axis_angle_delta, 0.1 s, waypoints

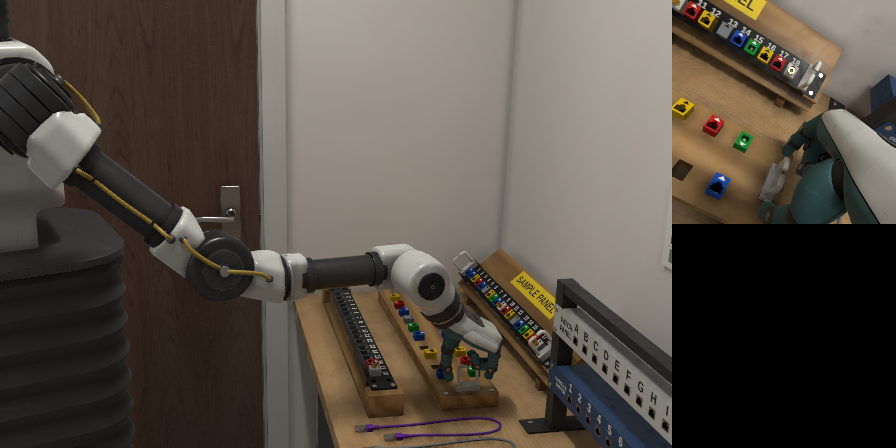R 650 -336 58, 5 17 -98, 95 -33 -1, 35, tips 15 12 124, 15 81 126, 7 43 74, -10 40 66, -21 39 60. Base. Camera -138 -1315 677, 46 84 -28, 88 -47 1

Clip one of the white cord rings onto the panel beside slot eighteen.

position: 0.0 0.0 -1.4; rotation: -0.49 -0.80 -0.36 0.7; thumb: 0.0 0.0 0.0; index: 0.0 0.0 0.0; middle: 0.0 0.0 -0.1; ring: 0.0 0.0 0.0; little: 0.0 0.0 0.0
base: 0.1 0.0 0.0
